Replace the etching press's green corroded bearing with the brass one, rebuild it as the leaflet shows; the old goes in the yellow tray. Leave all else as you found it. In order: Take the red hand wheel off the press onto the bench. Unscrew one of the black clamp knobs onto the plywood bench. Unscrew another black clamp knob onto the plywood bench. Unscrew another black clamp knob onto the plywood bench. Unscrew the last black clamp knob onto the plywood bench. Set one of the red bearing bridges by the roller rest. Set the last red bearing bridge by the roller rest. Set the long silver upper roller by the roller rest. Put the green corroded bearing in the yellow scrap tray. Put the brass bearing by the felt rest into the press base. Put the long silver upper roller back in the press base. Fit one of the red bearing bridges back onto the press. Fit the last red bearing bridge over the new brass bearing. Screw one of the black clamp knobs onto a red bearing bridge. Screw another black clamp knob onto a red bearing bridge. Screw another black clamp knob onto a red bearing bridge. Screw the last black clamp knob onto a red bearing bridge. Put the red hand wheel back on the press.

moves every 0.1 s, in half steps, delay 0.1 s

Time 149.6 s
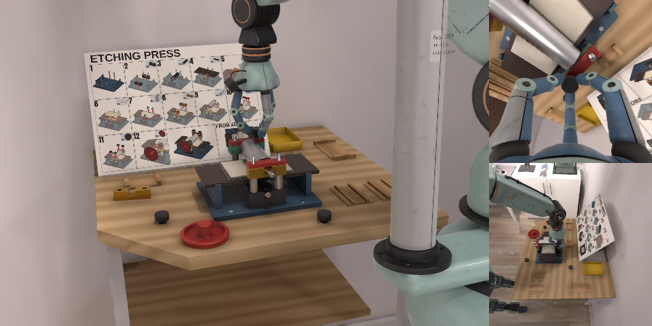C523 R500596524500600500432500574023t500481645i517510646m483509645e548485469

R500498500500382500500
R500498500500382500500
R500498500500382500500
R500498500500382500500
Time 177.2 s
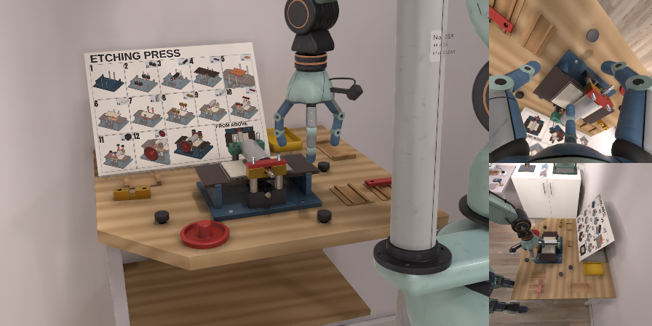C523 R520594491500600500414500450102t500441647i551530646m449529647e562467449

R421478453498462501500
R434488463498470501500
R458498476498480501500
R479504488499488503500
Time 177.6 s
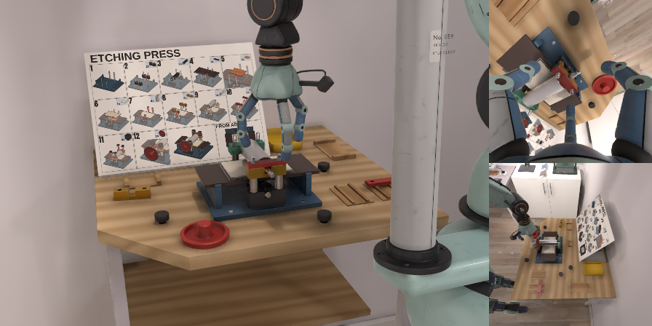C523 R505591482500600500428500430102t500441647i551530646m449529647e557468446

hold
R498500501
hold
R500500500
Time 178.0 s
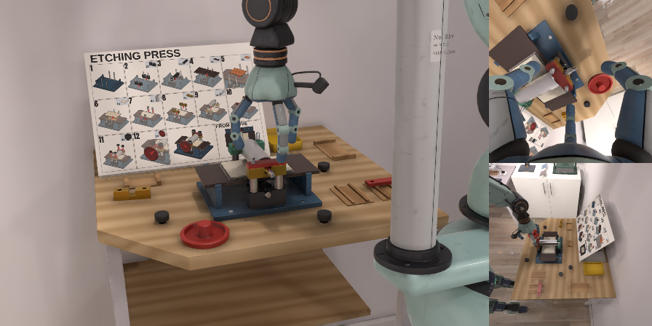C523 R505591482500600500429500430102t500441647i551530646m449529647e556468446

R500506500
R500516500
R499528498
R497540499
